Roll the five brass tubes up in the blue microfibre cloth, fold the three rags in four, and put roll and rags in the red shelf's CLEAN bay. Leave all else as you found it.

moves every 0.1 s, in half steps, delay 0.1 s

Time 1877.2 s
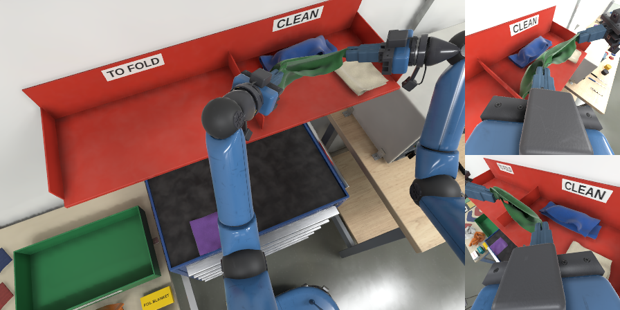C564 R571631381414538534537500593002e620662302 L527630362551539577583500444002e506661260

R506526475498498498500 L504524478496494502500
R504526480498498498500 L502524482496492502500
R501526486498500496500 L501526486494492503500
R497530492497500492500 L497528492492488505500
R494532499497500492500 L496530500488484505500
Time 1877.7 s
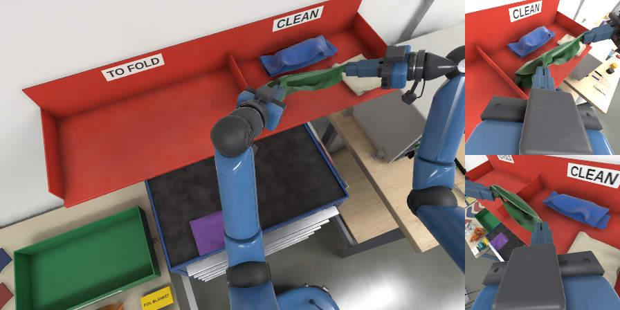C564 R572639375415542533537500593002e621668298 L527637357545543578587500450002e509668256

R493532507497500492500 L493528507486482505500
R493530511497500490500 L491526511489480507500
R491526517497502490500 L489522517490482505500
R488522521497504492500 L488520521490484503500
R486520523497504494500 L488518523488484503500
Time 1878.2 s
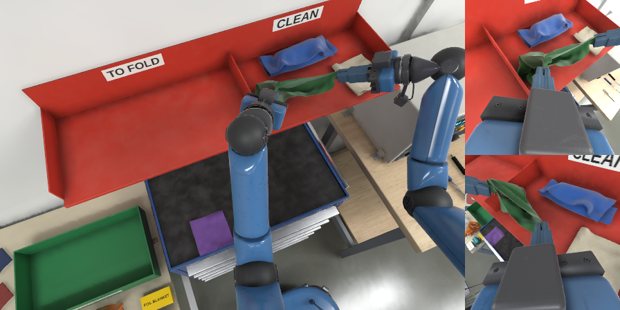C564 R569647378419550532537500593002e618669298 L525645360530553579594500465002e513669256

R488520525497504492500 L486516523490484505500
R488520525497504492500 L486516523490484505500
R488518523497502492500 L488516523490484503500
R488516525497502492500 L488516523490484503500
R490516525495504494500 L488518523492486501500
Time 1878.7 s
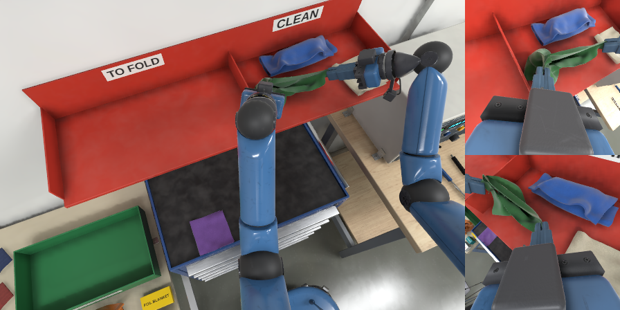C564 R566652385424556533539500592002e615665300 L521650367516562577598500480002e515664259

R490516525495504494500 L488518525492486501500
R488514525497504492500 L488520525492486501500
R488514525497504492500 L488520523494486503500
R490514523497502492500 L488520523494488503500
R492512519497502494500 L490514519494490501500
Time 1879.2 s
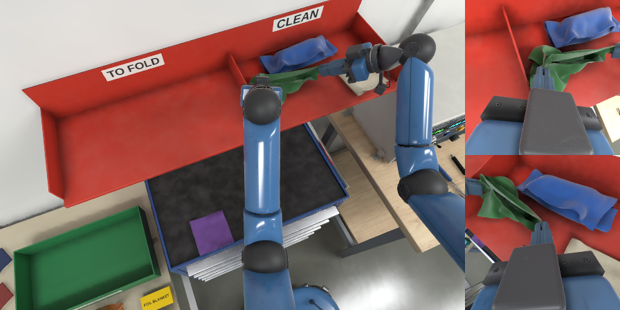C564 R562657393429562532542501591002e612660304 L518656374505568573600500493002e517659263

R493508515500502496500 L491512513494492501500
L495508507
hold
hold
hold
hold
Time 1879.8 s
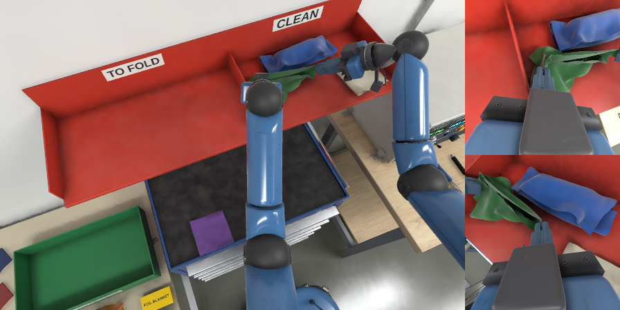C564 R561659395430564533543500591002e610657305 L517657377502570571600501497002e518655265

hold
R498498500
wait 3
L494512503498496498500
L495520507496492498500
R498500500 L494518505
L494510503
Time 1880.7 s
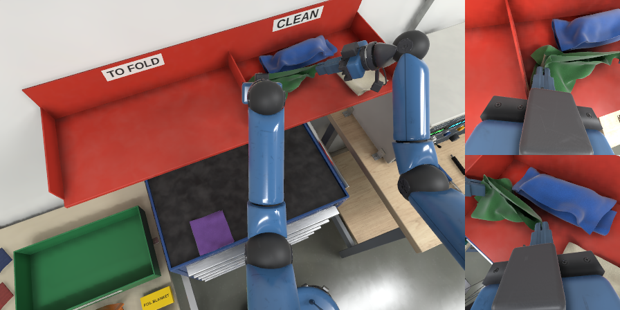C564 R562658395430564533543500590002e610657305 L517659378499571570600500501002e518654266

hold
hold
hold
L498500500500500500500
hold
hold
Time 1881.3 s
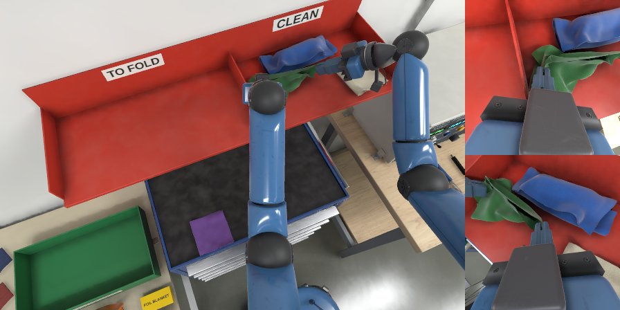C564 R561659395430564533542500591002e610657305 L517660378499572570600501501002e519654266

hold
L500500500500500500500
hold
hold
hold
L500498498500500500514
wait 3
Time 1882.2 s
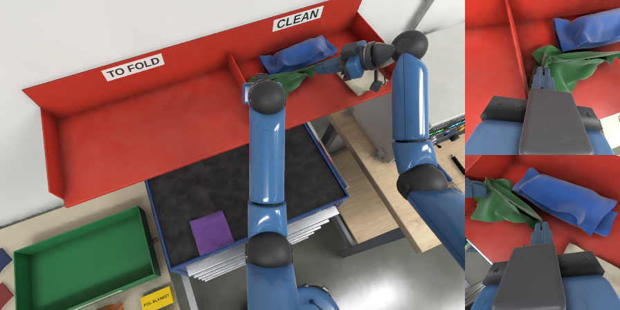C564 R561659395430564533543500591002e610657305 L517660378499572570600500501002e519654266

hold
hold
hold
hold
hold
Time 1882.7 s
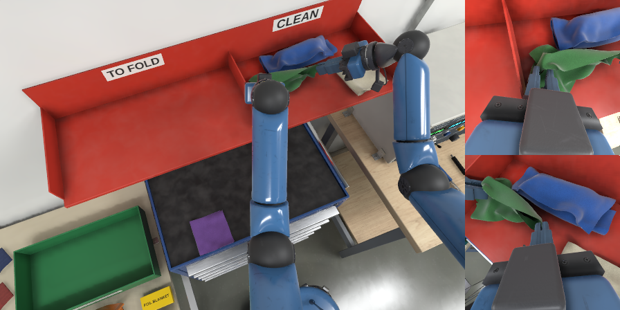C564 R562659395430564533543500590002e610657305 L519660378499572570600501501014e519654266

hold
hold
hold
L488498497502502500510
L483488487504502498500
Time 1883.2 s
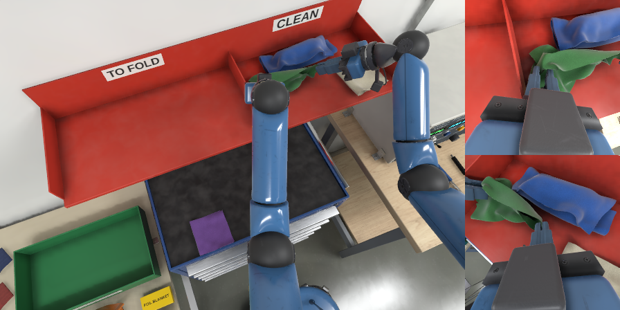C564 R562659395430564533543500591002e610657305 L519660378499572570600501502014e519654266

L478476474506504497500
L474462456508506497500
L471450442510506499500
L460444429514504501500
L461444425516504499500
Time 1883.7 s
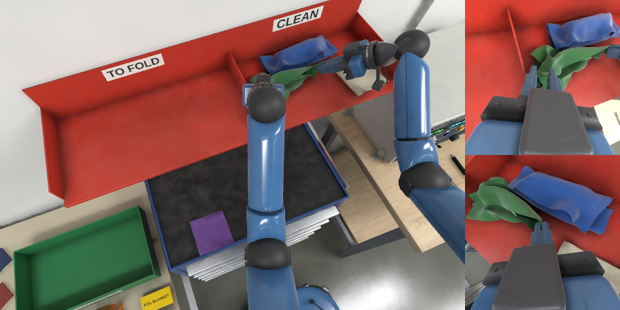C564 R563660397430564532543501590002e611657305 L518652372504566575600499496022e517659263

L459446423512502499500
L473444428514504499500
L485450443514504501500
L496456452512504501500
L494466452510504501500
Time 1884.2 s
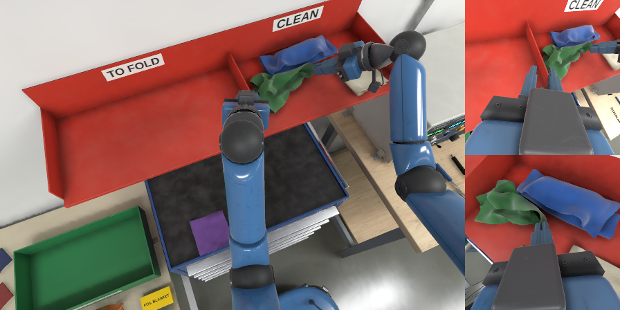C564 R559658394431564533542500591002e610657305 L509637353507554584600499492024e512668256

L487476447510502499500
L476492438510500499500
L468504431508498499500
L468510429506498499500
L472512430504498500500
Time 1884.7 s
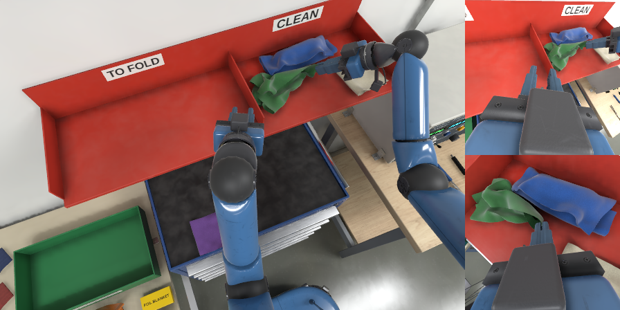C564 R561659396430564533542500591002e610657305 L505634338508547588600499492024e508676249

L476514434504498500500
L478514438504498500500
L476514438504498500500
L474514436506498499500
L475510446506498499500
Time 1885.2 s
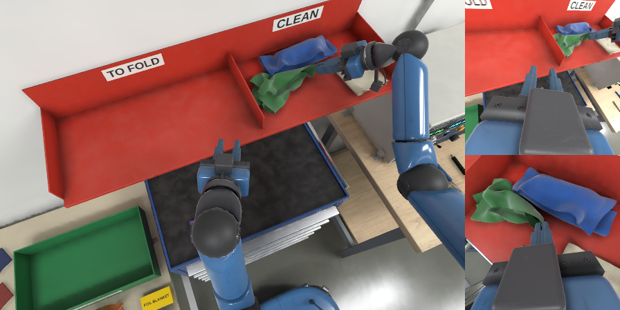C564 R561659396430564533543500591002e610657305 L498638319506542590600499494024e504685237

L482506459
L492504477
hold
L502500504500498500500
hold
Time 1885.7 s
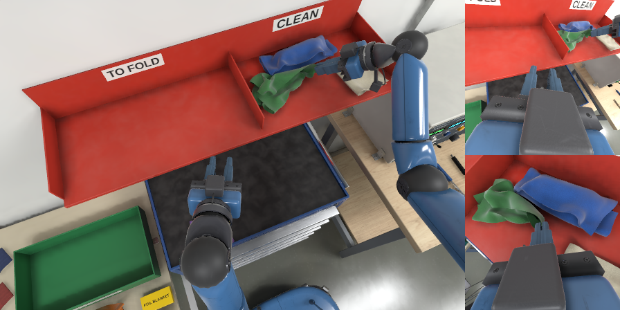C564 R561658395430564533543500591002e610657305 L494640312505540591600499495024e502689230

L500500500500500500500
hold
hold
R496490496
R491482495
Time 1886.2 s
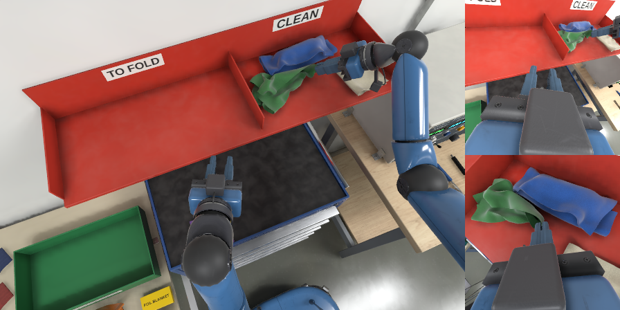C564 R561658395430564533543500590002e610657305 L494640312505540591600499495024e503689230

R487474491500502502500
R485470489
R483468487502500502500
R479466488502500504500
R475470486
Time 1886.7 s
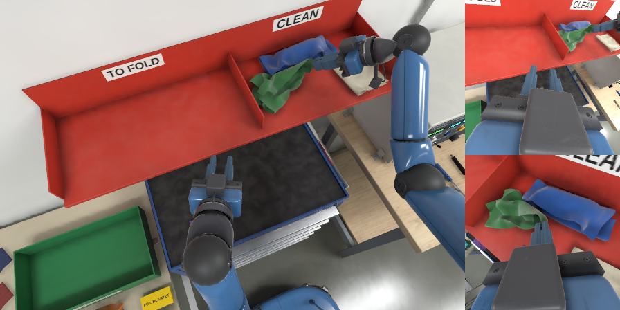C564 R557651393430562534543500590002e608656305 L494640312505540591600499495024e503689230

R473478486500502502500
R471482487502502502500
R469484485500502504500
R469484485500502504500
R469484485502502502500
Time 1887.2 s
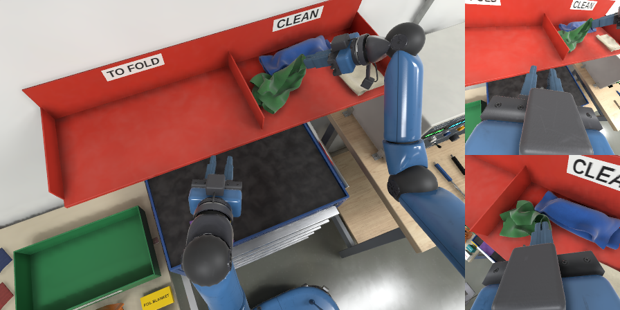C564 R549645389429560536545500589002e604656305 L494640312505540591600499495024e503689230

R467486485502504502500
R469492485
R467498485500502500500
R467506487498502498500
R467512487498502498500
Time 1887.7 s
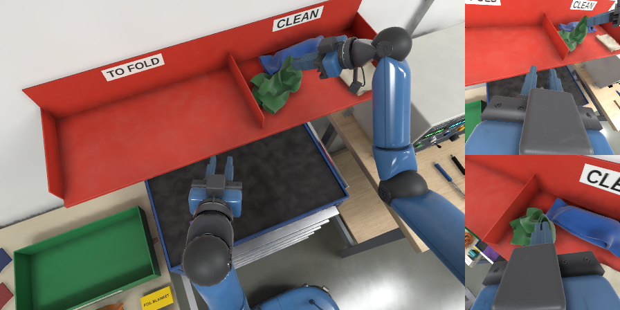C564 R540643385429560538547500588002e599658303 L494640312505540591600499495024e503689230

R467514487500502498500
R467514487500504498500
R467512487
R469514487498502498500
R471518489498502496500
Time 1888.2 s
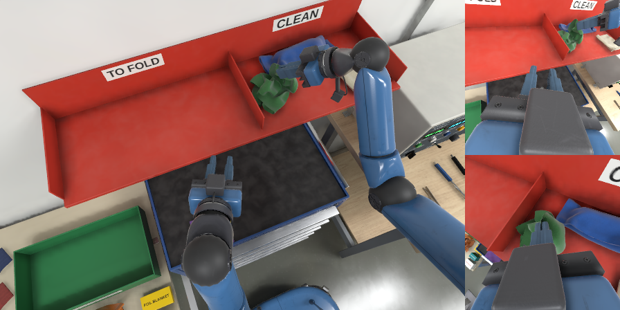C564 R530647381431561539549500587002e593660299 L494640312505540591600499495024e503689230

R471524491500502498500
R473526492500504498500
R475526492498504498500
R477526492498504498500
R481522492500502498500
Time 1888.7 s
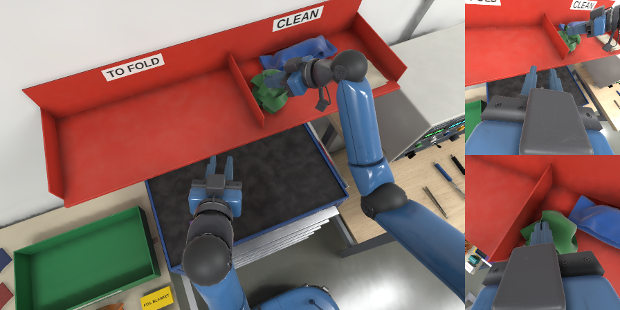C564 R523654379434563540552500586002e589662296 L494640312505540591600499495024e503689230

R485516493500502498500
R492508497
hold
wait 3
R502498500
hold
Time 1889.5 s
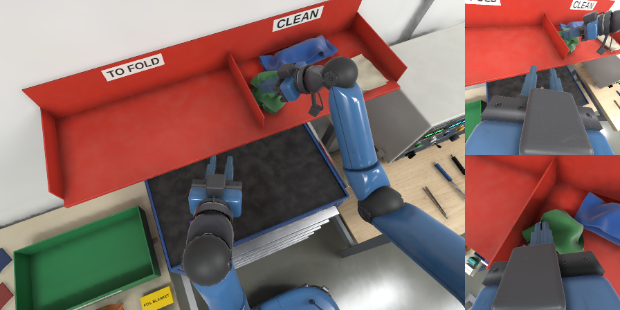C564 R520657378435564540553500585002e587663294 L494640312505540591600499495024e503689230

hold
hold
R494504497498500498500
R485508493498502496500
R481510492498504496500
R481508492498504496500
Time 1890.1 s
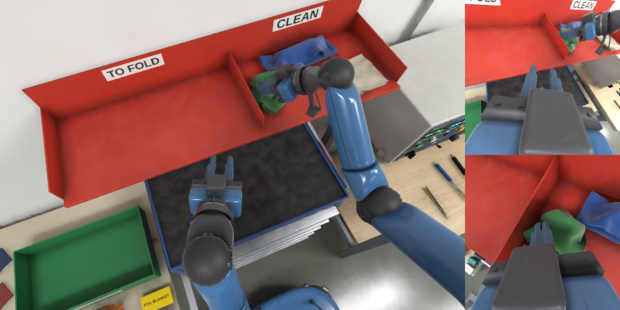C564 R518658377436566540554500584002e586663294 L494640312505540591600499495024e503689230

R490504495
hold
hold
hold
hold
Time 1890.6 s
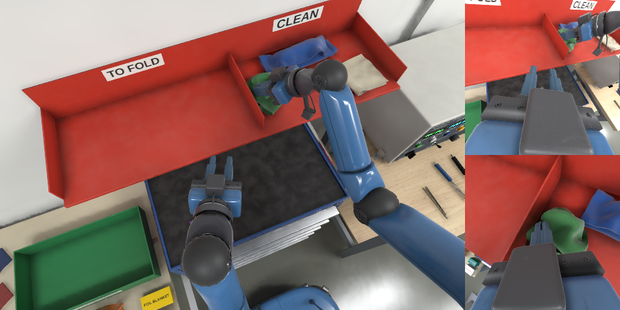C564 R516659377438567540555500584002e584663293 L494640312505540591600499495024e503689230

R500500498500500500514
hold
hold
hold
hold
hold
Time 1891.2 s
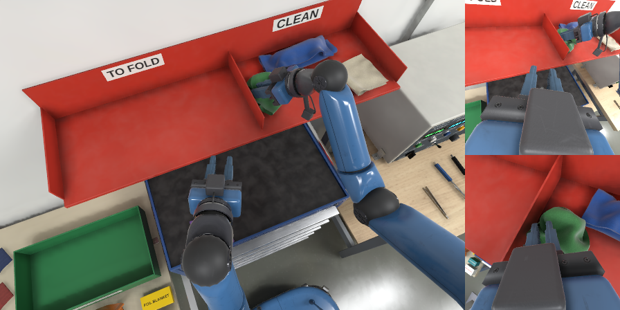C564 R516659376438567540555500584016e584663293 L494640312505540591600499495024e503689230

hold
hold
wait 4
R511484493502500502528 L491504489500498500500
R525466484 L478510478500494500500
R538454473506500501500 L469516469500490502500
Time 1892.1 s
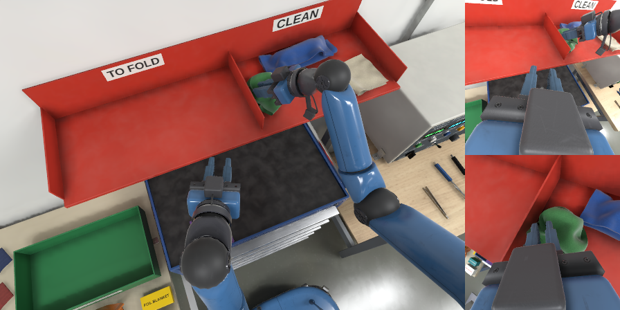C564 R518657375437566541555500584016e584663293 L493640311504541591600499496024e502690229

R545448462512496497500 L467516463498490502500
R550452453519492490500 L469514469498492500500
R550458449525490484500 L472512476498492500500
R548464450526488482500 L472514480496492500500
R546470450526486480500 L472514480496494500500
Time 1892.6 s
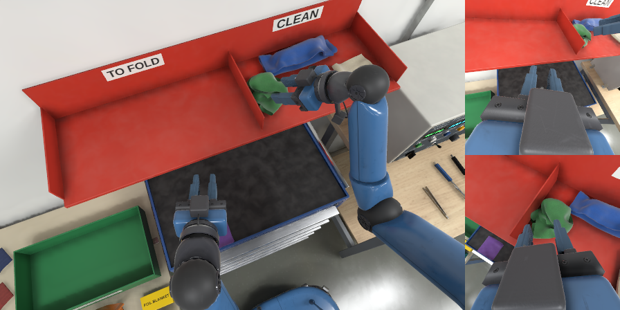C564 R531644364440564548549481585044e588668291 L484645303496542591600500505024e501693222

R540484450526488478500 L474512482496494500500
R532500449524488476500 L476510482496494500500
R523518448522488474500 L478510482498494498500
R517530448522490474500 L480512484498494498500
R513536449522490474500 L481512486498496500500
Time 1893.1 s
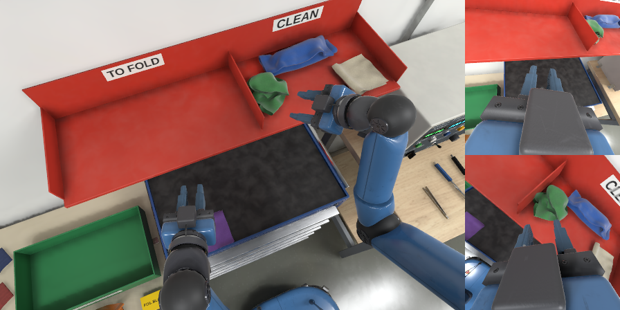C564 R540644350448564557532453582044e589676284 L478648298491545589599500510024e500694218

R513536449522490472500 L481510486498496500500
R513536449522490472500 L483510485498494500500
R510540451520490474500 L481512486496494500500
R502550454512490475500 L481512486496496500500
R492562457504490474500 L483512485498496500500
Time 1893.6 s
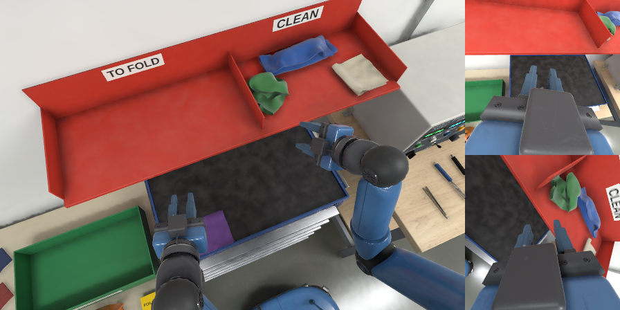C564 R543655336458563565509432572044e590687269 L472651294487547587599500515024e500696215

R484572459498488472500 L481510486498496500500
R480576460494488472500 L481510488498496498500
R479578462494490474500 L481512488498494498500
R479578462494490474500 L481512486498494500500
R480578460494488474500 L483510485498496500500
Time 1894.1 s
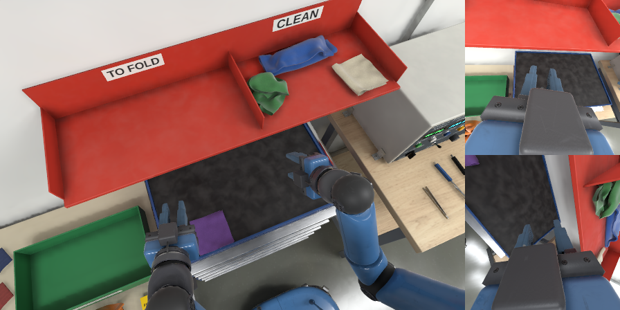C564 R538675324469574559484435574044e591694255 L467655290483549586598500519024e499697211

R482578459492488475500 L483510485498496500500
R483582463484492479500 L483512485498496500500
R485584465476498484500 L483512485496496500500
R485586465471500487500 L485512487
R485584465467500487500 L485514487498498498500
